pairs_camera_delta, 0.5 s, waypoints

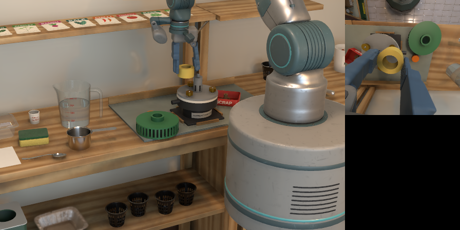R 20 -159 1995, -2 91 40, -98 6 -19, 55. Base. Camera 867, 2 -91 -41

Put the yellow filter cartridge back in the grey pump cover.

position x=+43 y=-26 z=+32 rotation rx=+0.1 ry=+0.1 rz=-0.2 grip=-6 | base forward=+0 left=+0 turn_left=+0.0
